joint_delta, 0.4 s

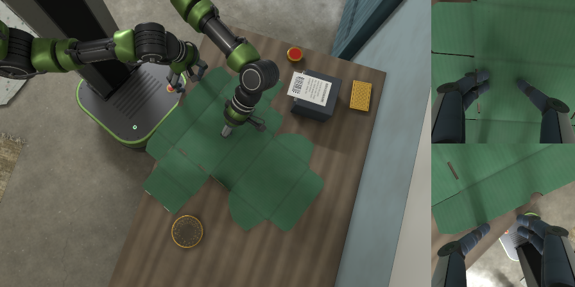R joints -43 -3 104 10 -63 147, 402 68 31, 16 -10 -98, -34 -94 5, 45, tips 0 -31 145, 12 31 147, -12 32 147. L joints -10 23 68 39 -84 98, 597 59 20, 2 0 -100, 0 -100 0, 47, tips 0 33 145, 12 -32 147, -12 -30 146. Torso joints 664. Base. Camera 717 -168 929, -14 15 -98, 76 65 -1

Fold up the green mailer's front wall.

R428430541289690583503t500497500i500500500m500500500 L501498483504509491501t500500501i500501500m500498502 B500500500
